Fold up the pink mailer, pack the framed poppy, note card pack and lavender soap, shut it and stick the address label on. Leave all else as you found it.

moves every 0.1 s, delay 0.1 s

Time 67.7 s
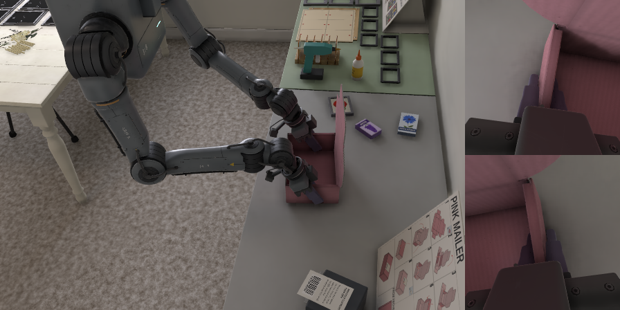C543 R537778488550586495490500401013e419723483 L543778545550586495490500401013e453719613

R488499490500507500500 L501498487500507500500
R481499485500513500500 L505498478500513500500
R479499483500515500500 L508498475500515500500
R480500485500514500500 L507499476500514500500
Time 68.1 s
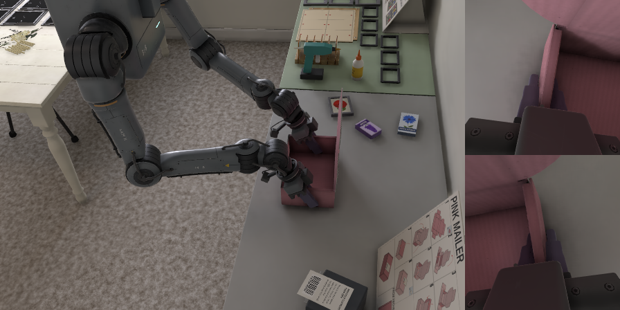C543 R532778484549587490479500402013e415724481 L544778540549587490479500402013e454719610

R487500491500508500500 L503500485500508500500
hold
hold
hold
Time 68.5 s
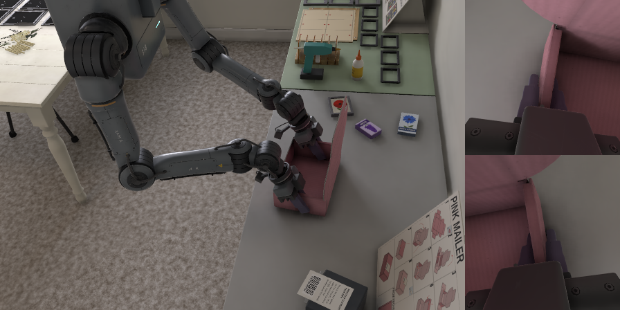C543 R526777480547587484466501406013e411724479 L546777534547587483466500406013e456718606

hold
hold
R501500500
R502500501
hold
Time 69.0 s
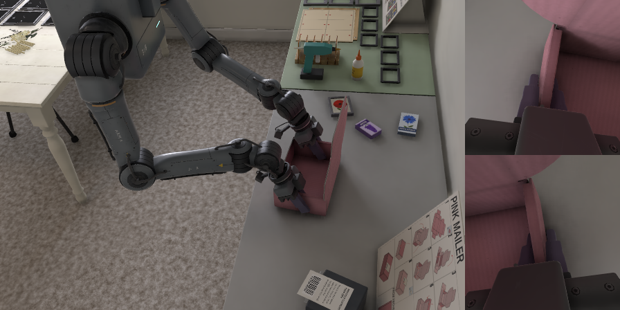C543 R526777480547587484467500406013e411724479 L546777534547587484467500406013e456718607

hold
hold
R500501500500501500523 L500501499499501500540
L500502499500501500540
R501501500 L500501500500500500540
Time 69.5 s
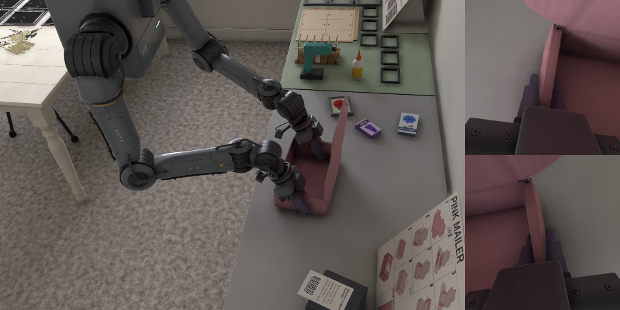C543 R527778480547587483467500406013e412724479 L546778534547587483467500406013e456718606

R501500500500500500500 L500500500500500500540
L500500500500500500540
L500500500500500500540
R499498500 L499497500500500500540
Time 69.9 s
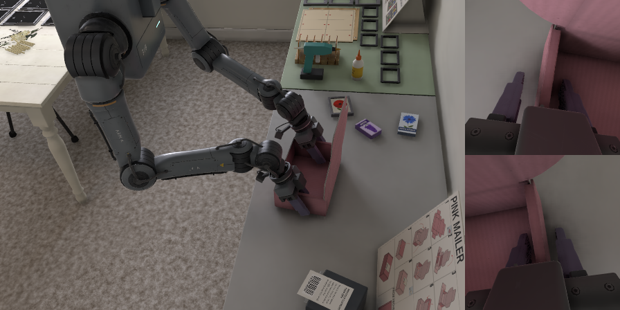C543 R527778480547587484467500406036e412724479 L546778534547587484467500406053e456718606

R498493501 L498493501500500500540
R495482502 L495482503500500500537
R492471502499499501500 L491470505
R487460499498495502500 L486461507
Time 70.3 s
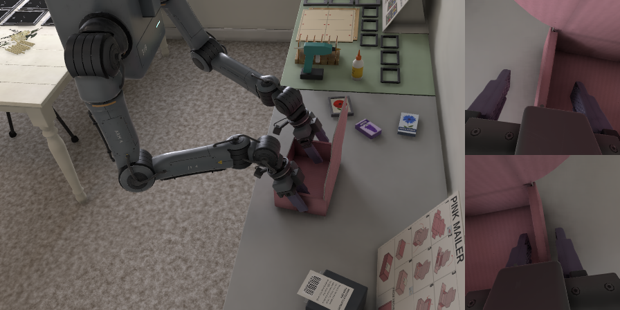C543 R525772481547587483467500406036e411724478 L544772535547586483467500406093e455718608

R482454492495489503500 L482458511501499502500
R478457478491479506500 L479466516502499504500
R477463465487469509500 L478477521502500505500
R475469458484464511500 L477484525502500506500
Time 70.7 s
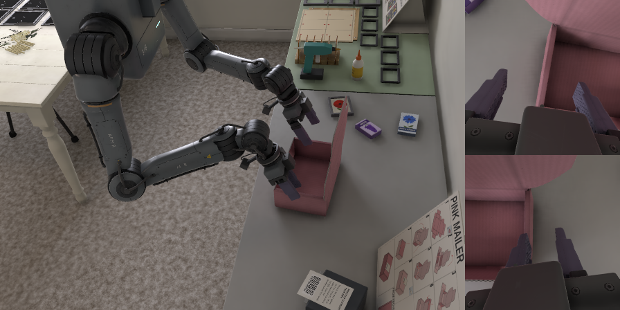C543 R517753473546588485491488401036e406722469 L536755540544588485467500406094e449720611

R475474457483464511500 L478489526503500507500
R481481465487472508500 L484493519503500505500
R488488476491481506500 L490496512502500503500
R495494488495490503500 L495498507501499502500
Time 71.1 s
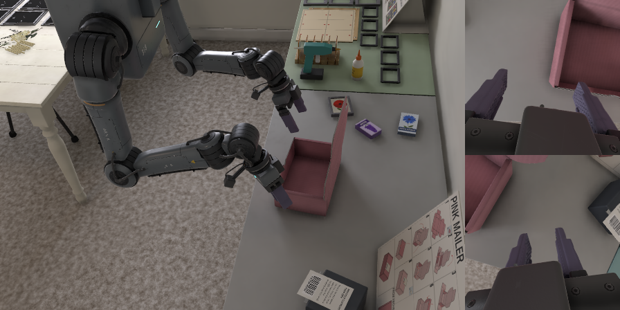C543 R508743457541590487539469413036e403724483 L527751549537592487467500406094e438723610

hold
hold
hold
hold
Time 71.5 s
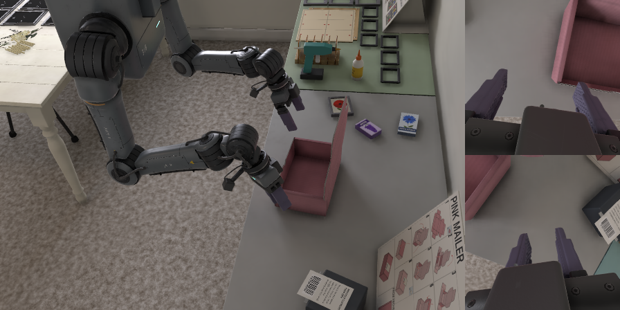C543 R508741455540591486545467417036e404724485 L526750550536593488467500405094e437723610

B499502495
B498504487
R499501501 B497507478
B495510469
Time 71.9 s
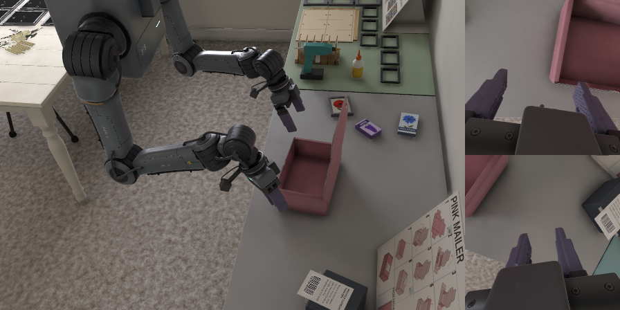C543 R505742454540591485542468415036e403724486 L526750548536593487465500406094e438723610

B494513460
B493516452
B492518445
B491520439
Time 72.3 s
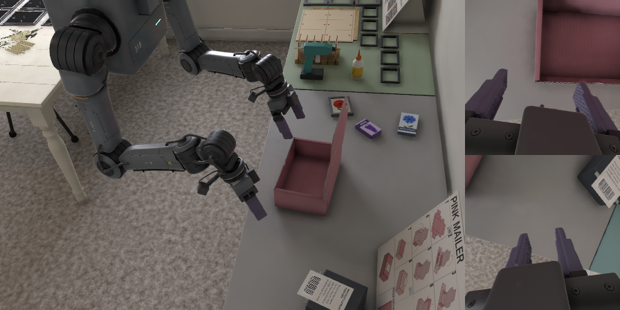C543 R490742448537591480531468411036e393724493 L523750539534593483453501412094e444723612

B491522434
R500500500 B490523430
B489524426
B489525423
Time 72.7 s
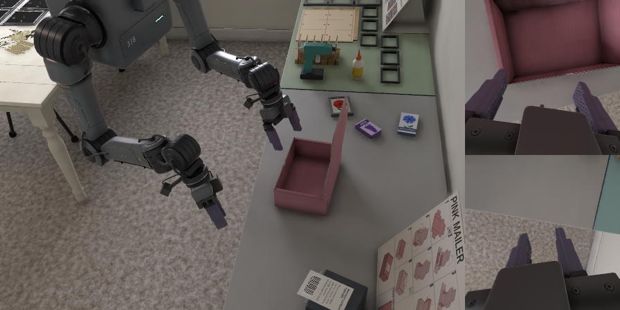C543 R464742443533591473511468406036e380724506 L516750525529593476435501424094e454723613

B489526421
B489526421
B490526422
B490526424
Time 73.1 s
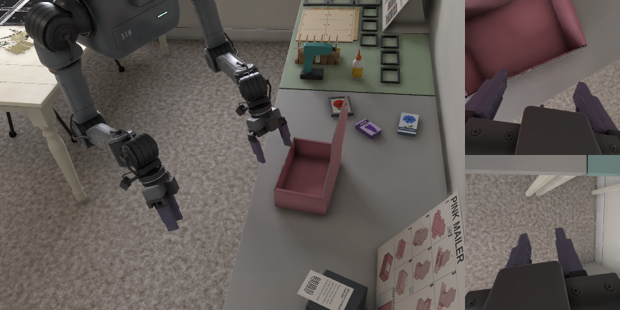C543 R434742444525591466488468406036e368724526 L504751511522593470419501442094e465723612

B490524426
B490523430
B490521435
B491519441
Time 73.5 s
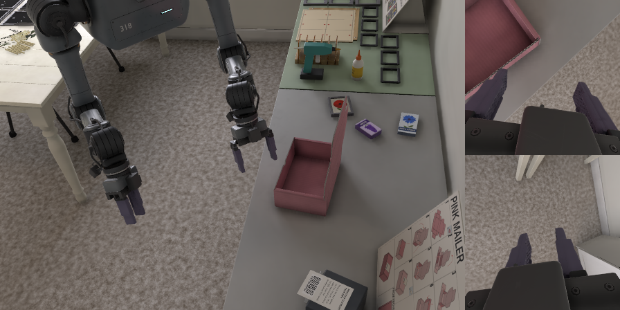C543 R408742451516591461467468411036e362724546 L491751501515593465408501461094e476723607

B493517448
B494515455
B494512463
B495509471
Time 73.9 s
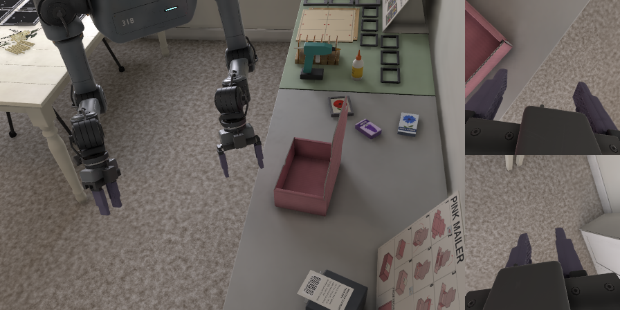C543 R391742460510591459454468417036e360724562 L481750496510593463403501476094e483723603

L499500500 B497506480
B499503489
hold
hold
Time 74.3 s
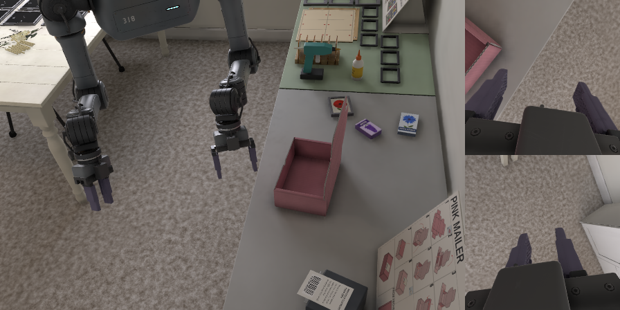C543 R385742463508591458449468420036e360724568 L477750494507593463402501481094e485723601

hold
hold
L508500507500495501500
L517501515499489501500
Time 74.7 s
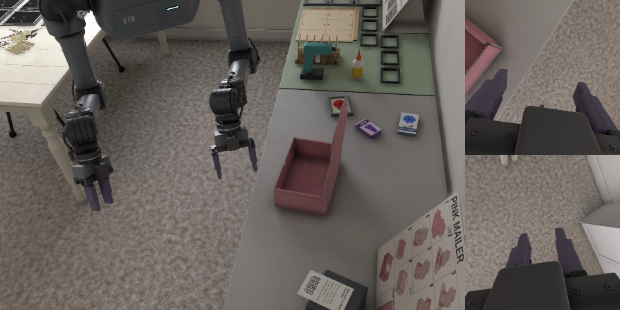C543 R385742463508591458450468420036e360724568 L478750494508593463402500480094e485723601

L530502526499482502500
L540503535498476503500
L545503540498472504500
L547503541498470504500
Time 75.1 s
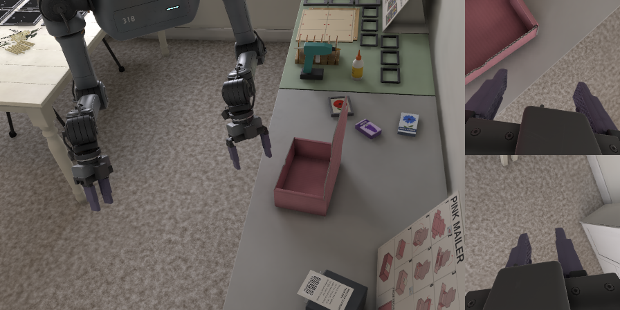C543 R385742463508591458450468420036e360724568 L492751508515592464413496451094e491723613

L548503541498470504500
L549503542498470504500
L549503543498470503500
L548503542498470503500
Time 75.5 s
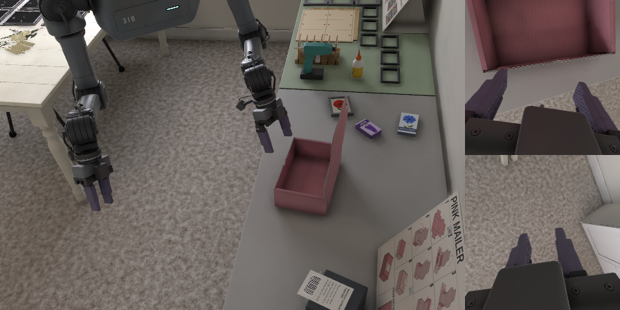C543 R385742463508591458450468420036e360724568 L512753528525592470445488418094e495720631

L549503541498469504500
L548503541498469504500
L548503542499469503500
L548504542499469503500
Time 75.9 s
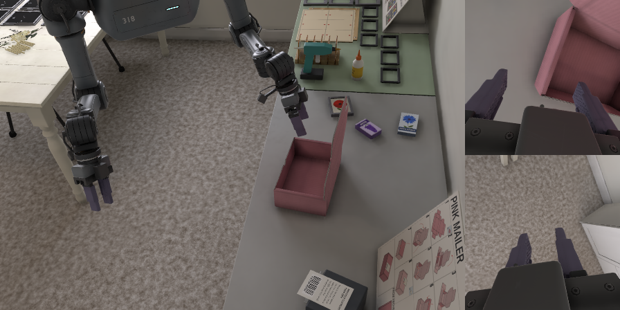C543 R385742463508591458450468420036e360724568 L533754547531593480489483402094e487718641

L544507542501466503500
L538511542502462504500
L536513542504459503500
L531516541506456503500
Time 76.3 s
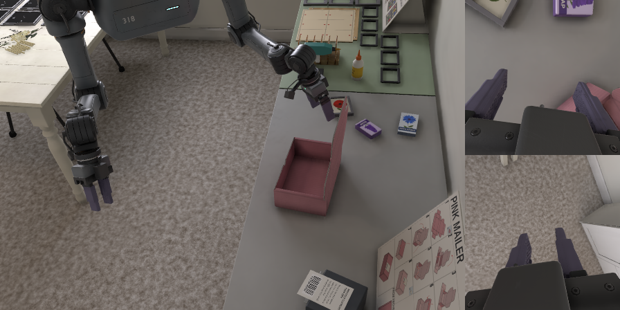C543 R386742463508591458450468420036e360724568 L551757567531595499543485411094e486718642

L529517541507455504500
L528517542506455504500
L527516540506456503500
L525514537506459503500
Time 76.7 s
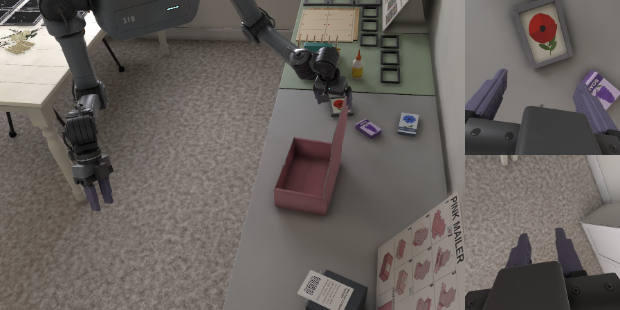C543 R385742463508591458450468420036e360724568 L563765586516595525591495459094e499715641

L519510527504470503500
L512507517503481502500
L505504509502491501500
hold
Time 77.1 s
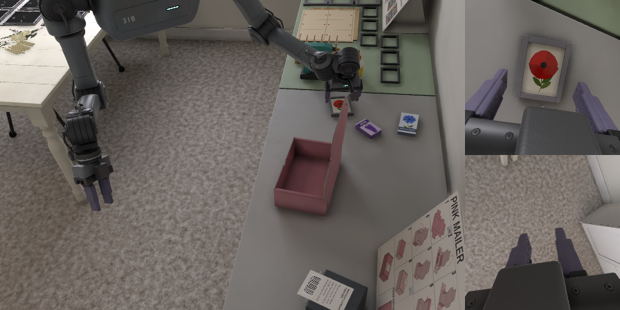C543 R385742463508591458450467420036e360724568 L570769597500594534600500499094e505715636

L500500500500500500500
hold
L500501500498500500500
L500505502491501500500
L501511504483501500500
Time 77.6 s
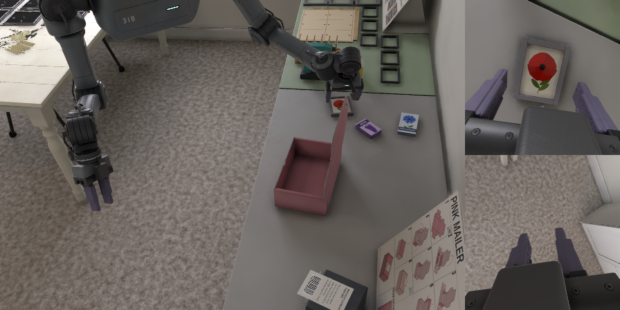C543 R386742463508591458450468420036e360724568 L570769598500594533600500500094e505715636

L501518507479501501500
L501524508479501501500
L499522505487501500500
L498516502
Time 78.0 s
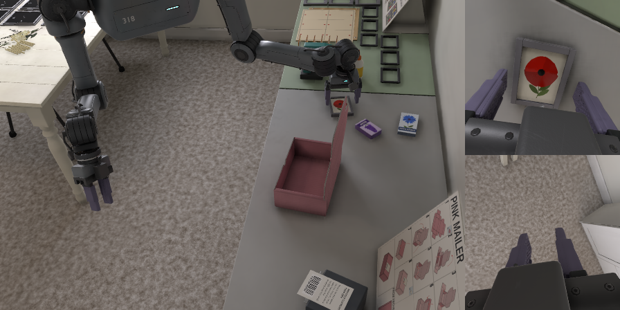C543 R385742463508591458450467420036e360724568 L571777600500600504600500499094e487723619

L501508501500500500500
L501502501500500500500
hold
hold
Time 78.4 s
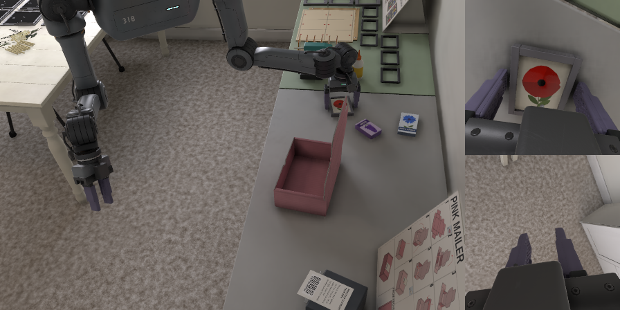C543 R386742463508591458450468420036e360724568 L571781601500600500600500498094e485724613

L500500499500500500474
hold
L500500500
hold
hold
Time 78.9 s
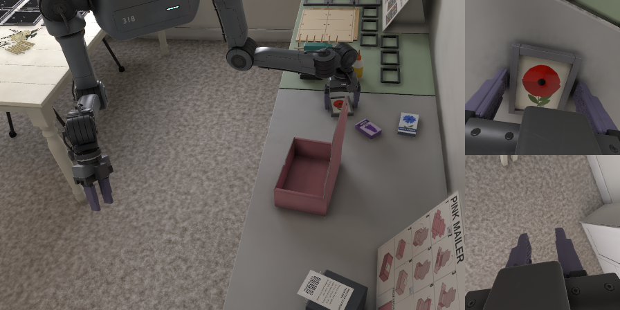C543 R385742463508591458450468420036e360724568 L570781601500600500600500498090e485724613

hold
L500499500
L500493499
L499484497502500500500
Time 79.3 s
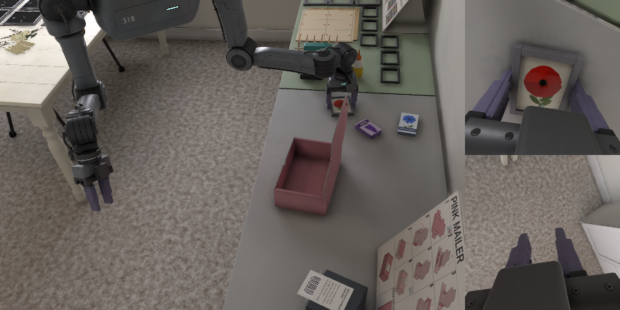C543 R385742463508591458450468420036e360724568 L570780601500600500600500498079e485724614

L496472492506500499500
L492465485509500499500
L489469483510500500500e526489538
L490478485509500500500
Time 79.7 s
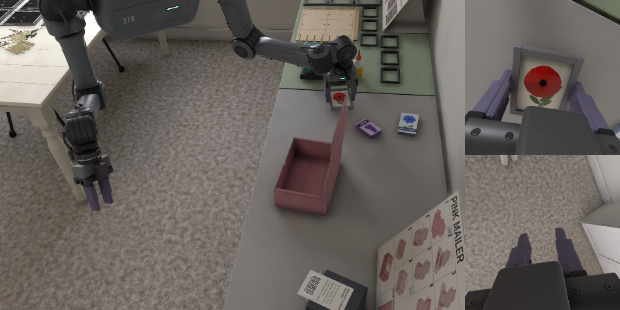C543 R386742463508591458450468420036e360724568 L567767595501599513600499498079e493720631

L493489491505500500500
hold
hold
hold
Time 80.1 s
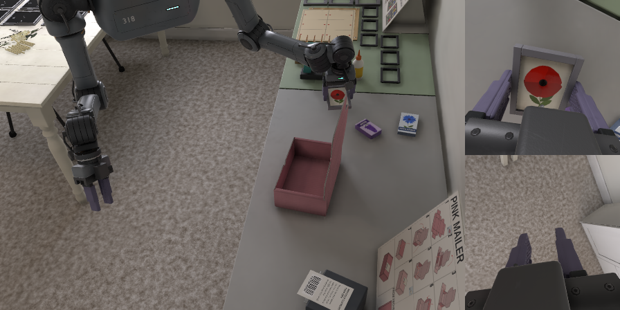C543 R385742463508591458450468420036e360724568 L565764593501599517600500498079e496719635

hold
hold
L497497494500507500500
L492494487499516500500
L485492477498528499500
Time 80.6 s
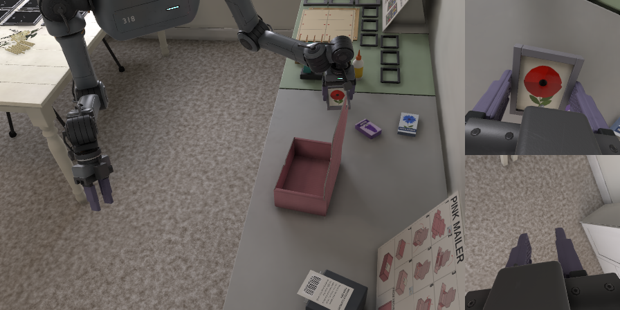C543 R386742463508591458450468420036e360724568 L565763591502599517599500490079e496719635

L480489469498537498500
L476487465497542498500
L476486463497545499500
L476486462497545499500
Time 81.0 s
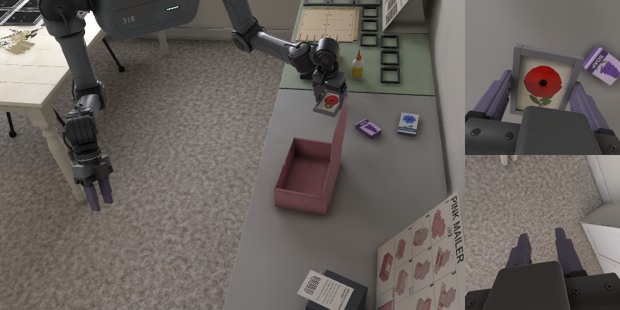C543 R385742463508591458450468420036e360724568 L556758577513599509577496437079e490720635

L477487460497544498500
L477490456498540499500
L477493451500535499500
L479496445501530499500
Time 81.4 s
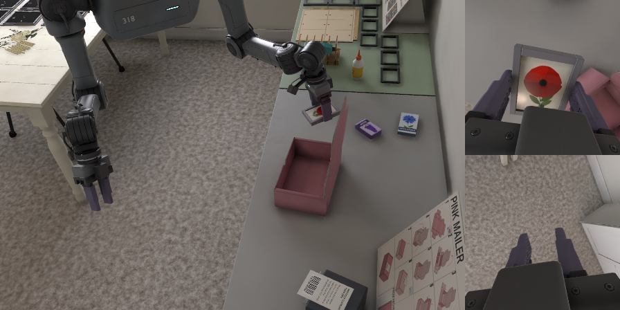C543 R385742463508591458450467420036e360724568 L546753557516599496523493403079e485722629

L480500442503526499500
L480502441503524499500
L481505444503522500500
L485515454503517502500
